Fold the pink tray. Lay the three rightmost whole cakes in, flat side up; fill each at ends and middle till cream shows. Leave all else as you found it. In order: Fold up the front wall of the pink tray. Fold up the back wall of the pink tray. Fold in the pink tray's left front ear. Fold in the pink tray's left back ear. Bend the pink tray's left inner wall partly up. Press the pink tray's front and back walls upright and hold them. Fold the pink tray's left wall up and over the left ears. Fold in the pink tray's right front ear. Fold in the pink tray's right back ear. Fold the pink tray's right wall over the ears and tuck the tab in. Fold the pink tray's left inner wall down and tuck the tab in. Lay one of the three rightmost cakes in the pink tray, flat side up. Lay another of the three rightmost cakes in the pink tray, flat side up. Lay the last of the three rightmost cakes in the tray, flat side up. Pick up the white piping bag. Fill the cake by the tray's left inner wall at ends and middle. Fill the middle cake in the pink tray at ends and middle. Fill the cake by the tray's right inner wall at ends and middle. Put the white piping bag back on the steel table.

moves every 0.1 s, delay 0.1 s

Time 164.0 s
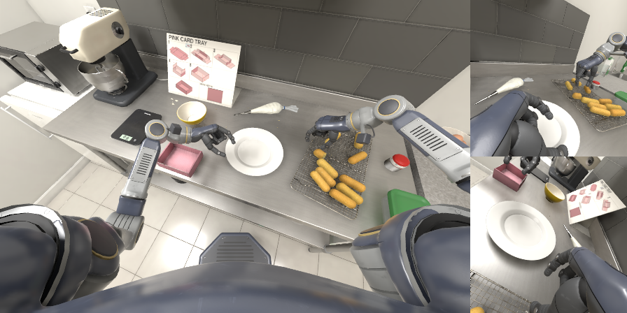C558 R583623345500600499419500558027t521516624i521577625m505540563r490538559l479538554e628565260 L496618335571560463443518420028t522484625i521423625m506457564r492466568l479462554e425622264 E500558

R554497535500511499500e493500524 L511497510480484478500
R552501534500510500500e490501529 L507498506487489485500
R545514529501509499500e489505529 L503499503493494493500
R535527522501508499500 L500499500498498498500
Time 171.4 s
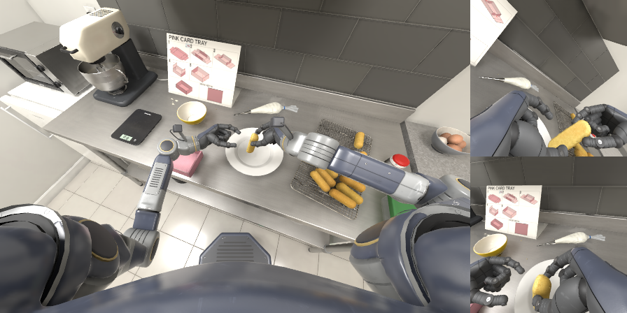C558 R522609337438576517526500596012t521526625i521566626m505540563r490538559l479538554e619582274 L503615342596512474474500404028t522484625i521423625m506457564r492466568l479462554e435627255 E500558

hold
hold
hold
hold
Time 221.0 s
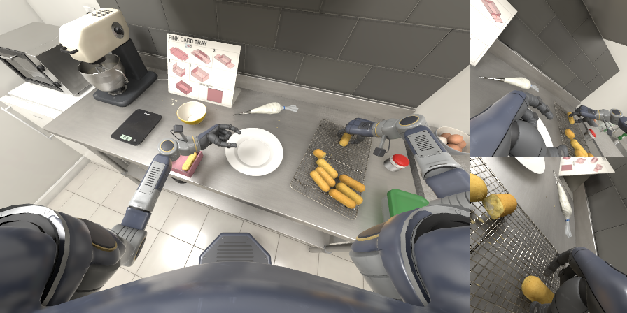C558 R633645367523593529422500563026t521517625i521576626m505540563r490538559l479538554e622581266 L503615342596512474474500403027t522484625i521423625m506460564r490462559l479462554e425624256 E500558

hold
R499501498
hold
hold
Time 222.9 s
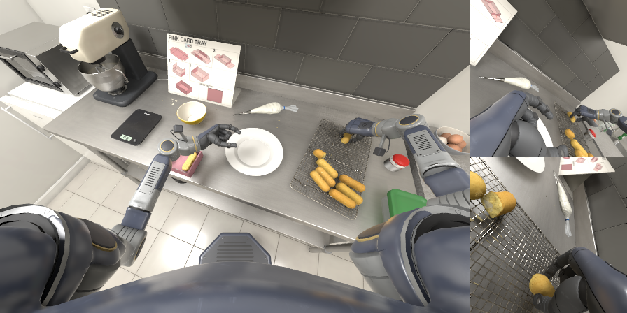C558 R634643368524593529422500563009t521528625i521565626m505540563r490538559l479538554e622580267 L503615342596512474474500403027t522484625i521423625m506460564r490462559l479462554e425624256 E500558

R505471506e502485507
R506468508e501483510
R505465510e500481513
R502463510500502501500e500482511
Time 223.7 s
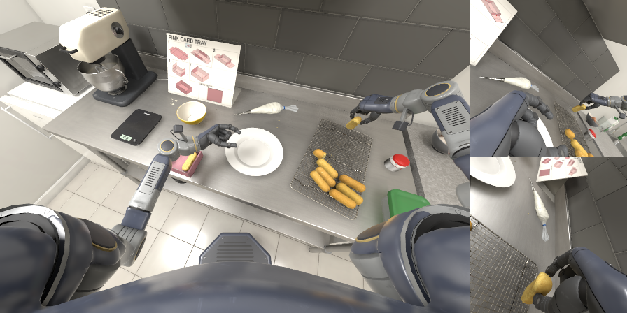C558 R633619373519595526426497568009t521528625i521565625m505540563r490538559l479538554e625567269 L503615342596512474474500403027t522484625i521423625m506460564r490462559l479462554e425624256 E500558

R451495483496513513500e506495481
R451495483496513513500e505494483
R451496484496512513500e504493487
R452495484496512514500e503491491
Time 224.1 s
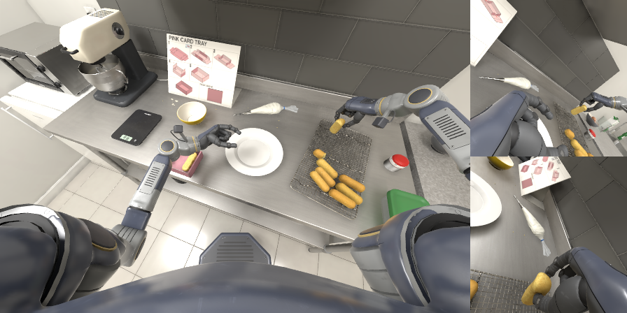C558 R609616366503598517444488582009t521528625i521565625m505540563r490538559l479538554e628564260 L503615342596512474474500403027t522484625i521423625m506460564r490462559l479462554e425624256 E500558

R452495484496513514500e503487491
R452495483496513513500
R451495483495512513500
R451495484495512514500e500481504
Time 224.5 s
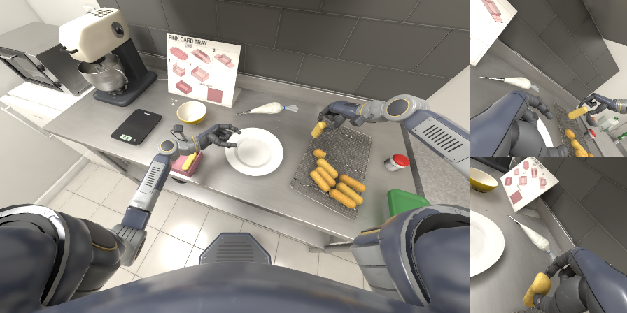C558 R588614359486598512463484592009t521528625i521565625m505540563r490538559l479538554e629558256 L503615342596512474474500403027t522484625i521423625m506460564r490462559l479462554e425624256 E500558

R452496484496513514500e499477506
R452496483496513513500
R451496482496512513500
R451496482495512514500
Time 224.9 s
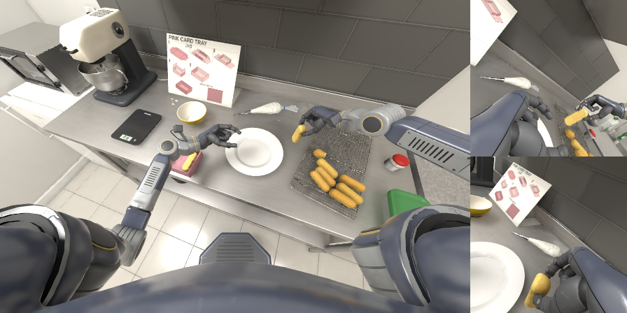C558 R566612352469595510484485598009t521528625i521565625m505540563r490538559l479538554e629548258 L503615342596512474474500403027t522484625i521423625m506460564r490462559l479462554e425624256 E500558

R451497483495513514500
R453496484496513513500
R453496484496513513500
R454496484496513513500
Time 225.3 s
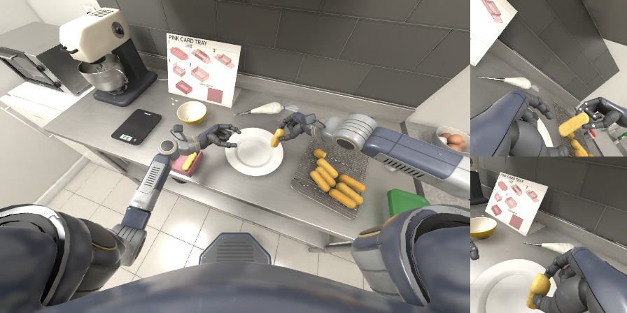C558 R544611344452587511505490599009t521528625i521565625m505540563r490538559l479538554e628562262 L503615342596512474474500403027t522484625i521423625m506460564r490462559l479462554e425624256 E500558

R459496486497511511500e481542521
R466497488497509509500e481531520
R476498491498507506500e485521516
R486499494499504504500
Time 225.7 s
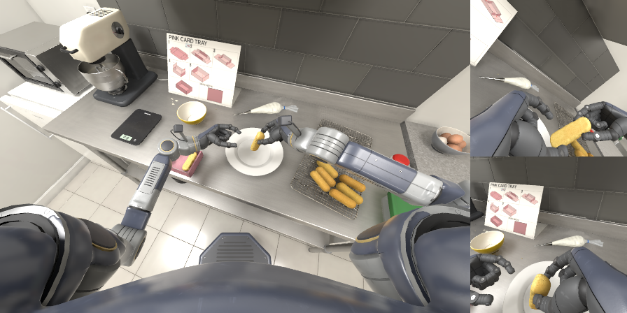C558 R526609338440579515523498597009t521528625i521565625m505540563r490538559l479538554e620581270 L503615342596512474474500403027t522484625i521423625m506460564r490462559l479462554e426624256 E500558

R493499496
hold
hold
hold
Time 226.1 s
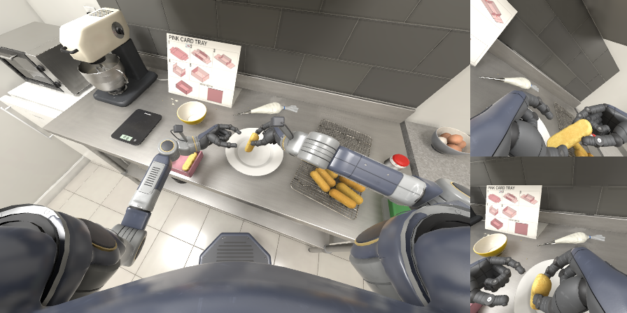C558 R522609337438577517526500596009t521528625i521565625m505540563r490538559l479538554e618585273 L503615342596512474474500403027t522484625i521423625m506460564r490462559l479462554e426624256 E500558

hold
hold
R500501499
hold
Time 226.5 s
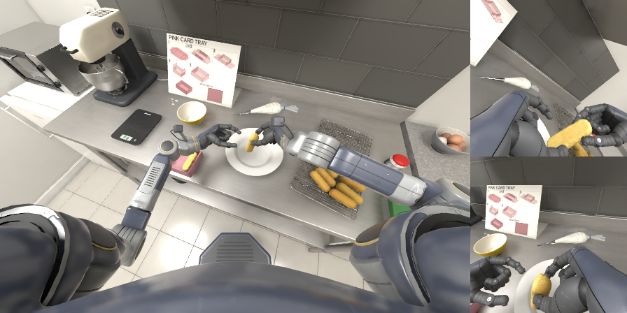C558 R522609337438577517526500597009t521528625i521565625m505540563r490538559l479538554e618585273 L503615342596512474474500403027t522484625i521423625m506460564r490462559l479462554e426624256 E500558

hold
hold
L508499495502498504500
L517498492503496507500
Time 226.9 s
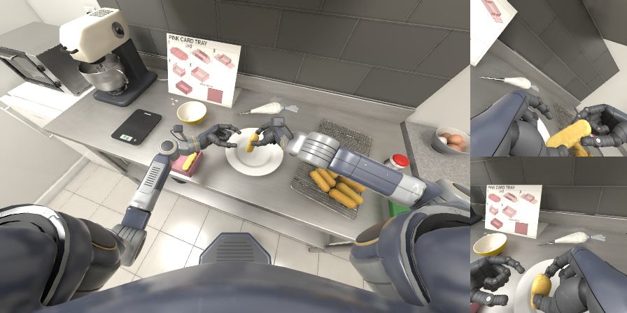C558 R522609337438577517526500597009t521528625i521565625m505540563r490538559l479538554e618585272 L503615342596512474474500403027t522484625i521423625m506460564r490462559l479462554e426624256 E500558

L521499492503496505500
L520501493
L517503494500500501500
L512502496
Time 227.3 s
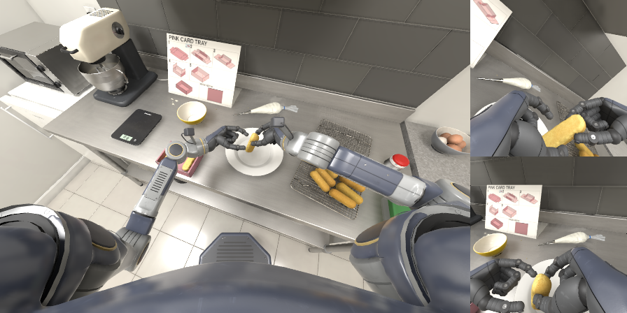C558 R522609337438577517526500597009t521528625i521565625m505540563r490538559l479538554e618585273 L512615340596520479478502402027t522484625i521423625m506460564r490462559l479462554e429625254 E500558

L506501498
hold
hold
hold
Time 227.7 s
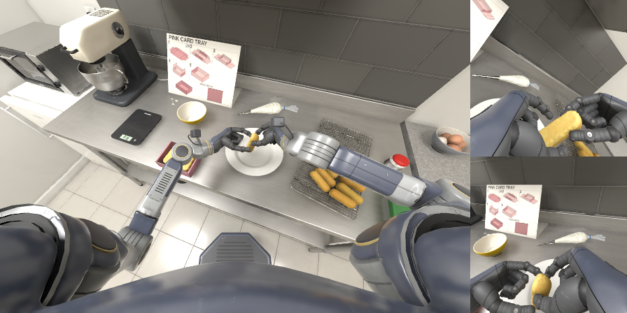C558 R522609337438577517526500597009t521528625i521565625m505540563r490538559l479538554e618585272 L515616339596520479478501402027t522484625i521423625m506460564r490462559l479462554e429625254 E500558

Lt499487500i500508501
hold
Li500509500
Li500508499
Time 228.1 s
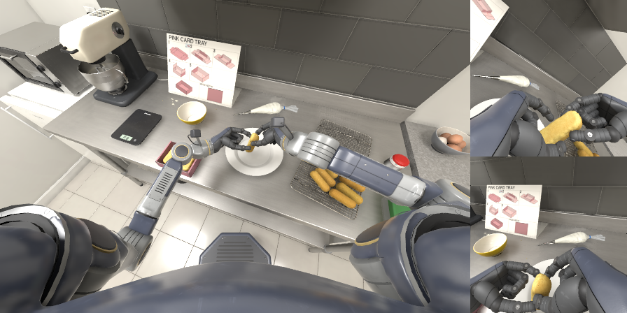C558 R522609337438577517526500597009t521528625i521565625m505540563r490538559l479538554e618585272 L515616339596520479478501402020t522478625i521427626m506460564r490462559l479462554e429625254 E500558

hold
hold
hold
hold
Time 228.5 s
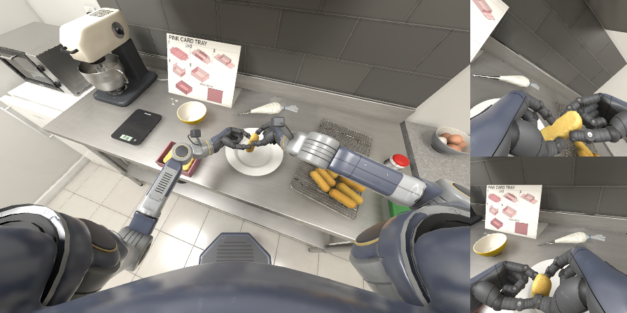C558 R522609337438577517526500597009t521528625i521565625m505540563r490538559l479538554e618585272 L515616339596520479478501402010t521472625i521435626m506460564r490462559l479462554e429625254 E500558

hold
R499500499501500504500 L499498499501500504500e492497505
R499501499502500508500 L497496499502500508500e486494510
R500501498503500513500 L495493499504500513500e480490516
R500501498504500518500 L495491500504500518500e477486522
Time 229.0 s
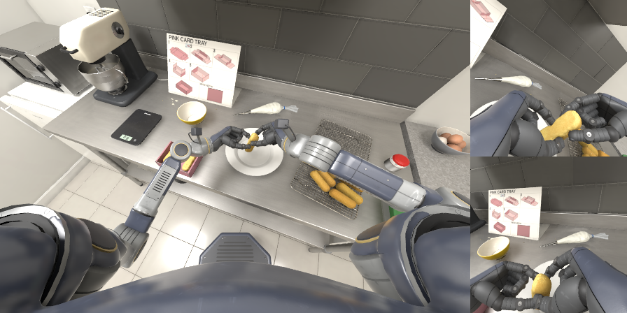C558 R521609337432571518526500597009t521528625i521564625m505540563r490538559l479538554e618588268 L514615339594529479478502402009t521472625i521435626m506460564r490462559l479462554e427624256 E500558

R499502499504500521500 L495491499504500521500e478483528
R499502499505500521500 L495491500505500521500e480482530
R499503499505500521500 L496491500505500520500e484480532
R497503500504500521500 L496491500504500520500
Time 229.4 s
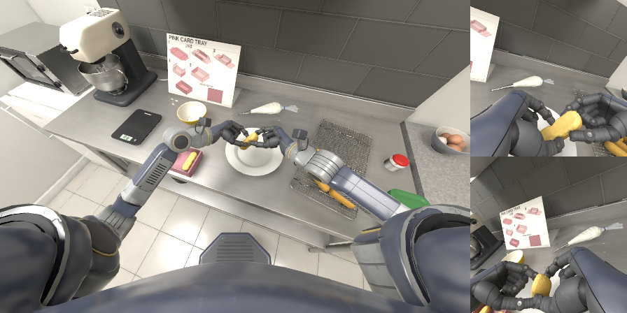C558 R521609337414545522526502597009t521528625i521564625m505540563r490538559l479538554e617597251 L512613340580557483477502403009t521472625i521436626m506460564r490462559l479462554e417617267 E500558

R496503500504500521500 L496492500504500521500
R496503499505500520500 L496492500505500520500
R497502499504500515500 L497493499504500515500
R498501499502500510500 L498495499502500510500
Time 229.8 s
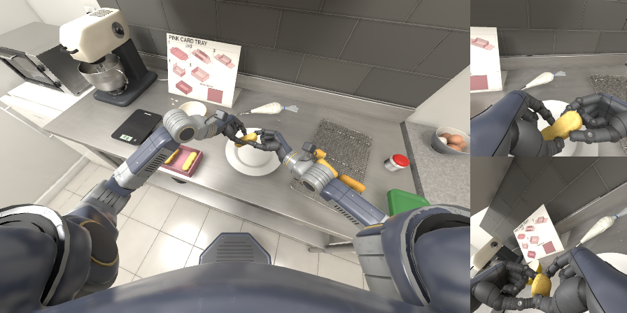C558 R519610338404516524525503597009t521528625i521564625m505540563r490538559l479538554e612603241 L509610340559580487477501403009t521472625i521436626m506460564r490462559l479462554e413608282 E500558

R499500499501500505500 L499498499501500505500
hold
hold
hold
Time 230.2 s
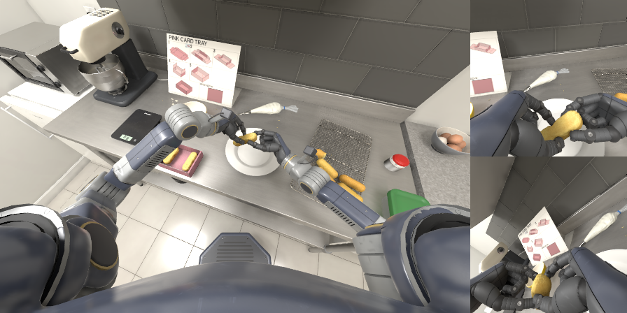C558 R519610338403509525525503597009t521528625i521564625m505540563r490538559l479538554e611605240 L509610340554584488477501403009t521472625i521436626m506460564r490462559l479462554e413604287 E500558

hold
Rt501488500i500508500
hold
Rt500490499i500509500
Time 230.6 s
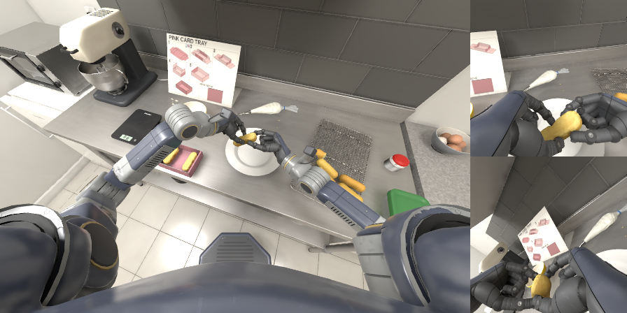C558 R519610338403509525525504597016t522523625i521568625m505540563r490538559l479538554e611605240 L509610340554584488477501403009t521472625i521436626m506460564r490462559l479462554e413604287 E500558

Ri500506500
hold
hold
hold
